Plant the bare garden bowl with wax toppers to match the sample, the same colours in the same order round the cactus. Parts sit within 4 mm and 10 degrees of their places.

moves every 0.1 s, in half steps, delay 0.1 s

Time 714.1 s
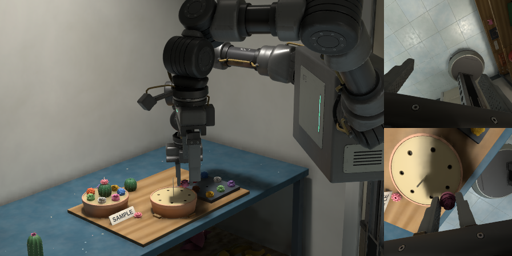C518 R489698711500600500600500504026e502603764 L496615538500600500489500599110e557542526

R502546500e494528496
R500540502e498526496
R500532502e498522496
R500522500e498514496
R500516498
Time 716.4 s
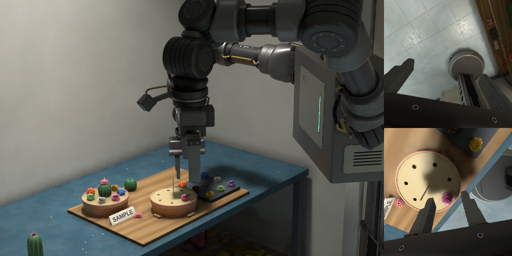C518 R492692723500600500600500508044e513599778 L496615538500600500489500599110e557542526

R529504612500492500500e592506583
R527512610500490500500
R527520610500490500500
R525524608500492500500
R527532606502492500500
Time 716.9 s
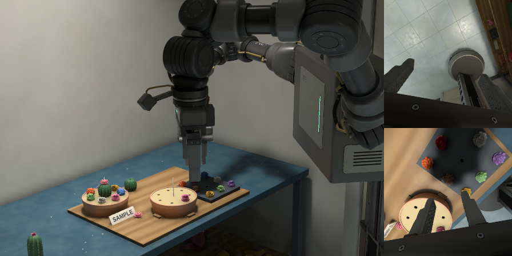C518 R498693748499600499599501515044e532602794 L496615538500600500489500599110e557542526

R527538604502492500500
R525544596502492500500
R520546584500492500500
R516544562500492500500
R508536536502494500500
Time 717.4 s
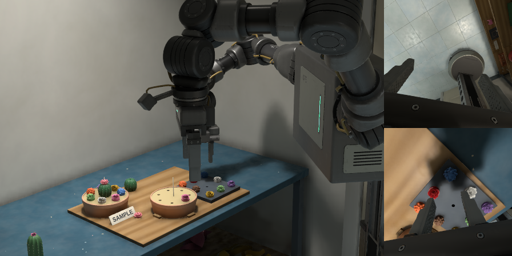C518 R504703774500600499598500522044e550608803 L496615538500600500489500599110e557542526

R502522514
R500508504
hold
hold
hold
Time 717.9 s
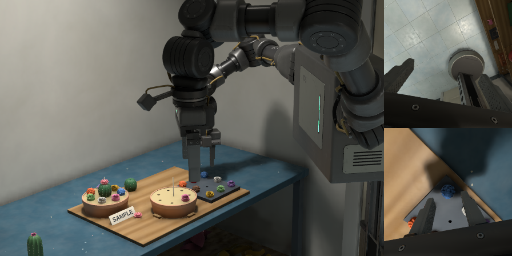C518 R506708779500600500597500525044e552609803 L496615538500600500489500599110e557542526

R500522498
R500542498
R500548498
R498536500498500500479
R500520500
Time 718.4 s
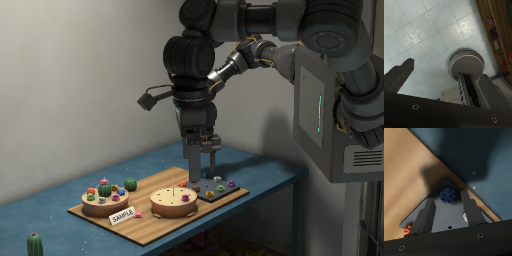C518 R506715778500600500597500525044e549611802 L496615538500600500489500599110e557542526

R502508500
hold
hold
hold
R500502500
hold
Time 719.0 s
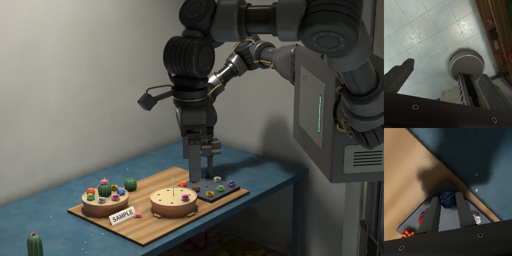C518 R506717778500600499597500525027e549611802 L496615538500600500489500599110e557542526

hold
R500484498
R498464494
R492444474
R488436448
R480438418
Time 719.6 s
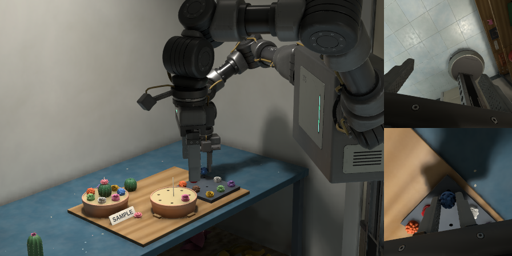C518 R505709775500600499597501524027e549609802 L496615538500600500489500599110e557542526

R477448400
R475458388e418480464
R473466386e408478451
R473474386e404480441
R473480384e402482433
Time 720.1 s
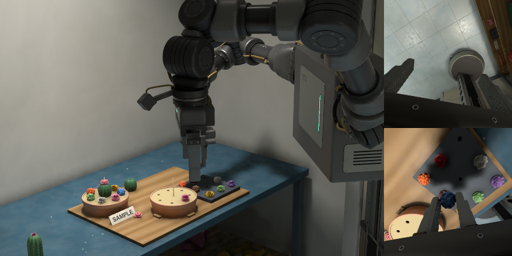C518 R499698752500600500597500525027e534605795 L496615538500600500489500599110e557541526

R475484388
R477490394
R482502418
R486508444
R492508474
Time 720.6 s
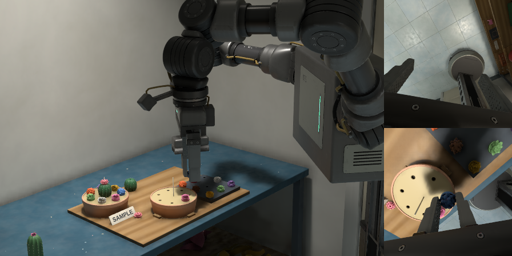C518 R493695725500600500597500525027e512603778 L496615538500600500489500599110e557542526

R498504492
hold
hold
hold
R500520500
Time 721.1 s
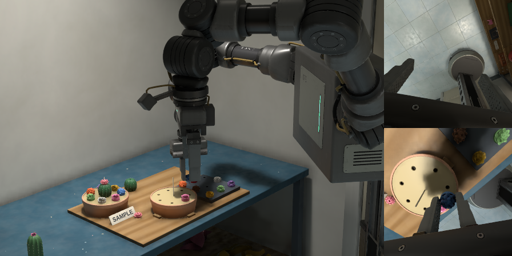C518 R493697722500600499597500525027e510604775 L496615538500600500489500599110e557542526

R500538500
R502546500
R500540500
R500532500
R500522500
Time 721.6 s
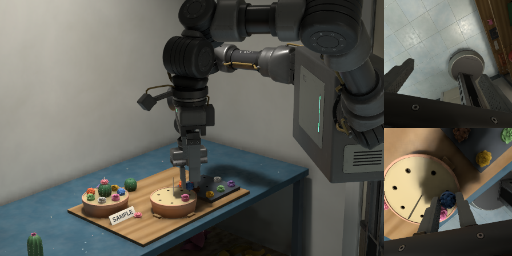C518 R493705722500600499597500525027e509609774 L496615538500600500489500599110e557542526

R502516500
R502514500
hold
R500504502
hold
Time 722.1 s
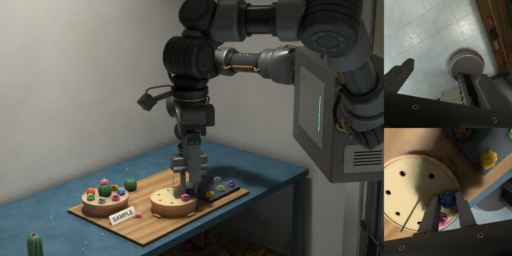C518 R493709722500600499597500525027e509612773 L496615538500600500489500599110e557542526

hold
hold
R500502500500500500510
R500502500500500500506
hold
hold
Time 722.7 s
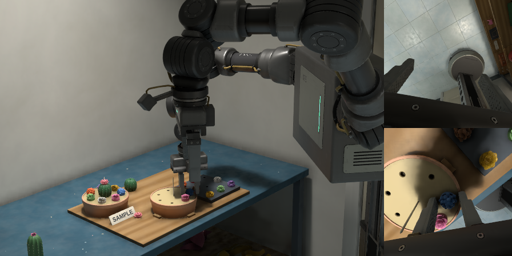C518 R493709722500600499597500525037e509612774 L496615538500600500489500599110e557542526

R500490500
R500474500
R504460502502498500511
R512452508502494500500e508466512
R528462522500492500500e524470526
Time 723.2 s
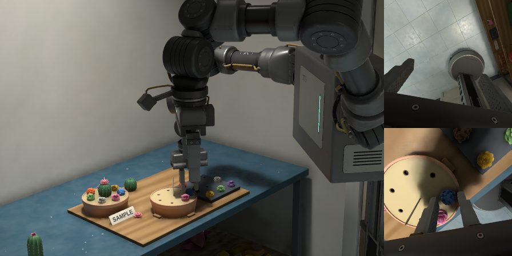C518 R493705722500600500597500525033e509609774 L496615538500600500489500599110e557542526

R548484542500490500500
R562510556500488500500
R564530558500488500500
R556540548500490500500
R536538530500492500500
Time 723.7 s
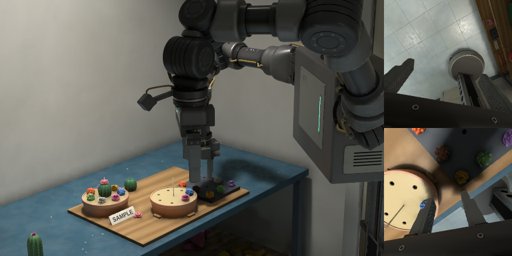C518 R504703732500600500594500534044e519608785 L496615538500600500489500599110e557542526

R518526516500494500500
R506514506
hold
hold
hold
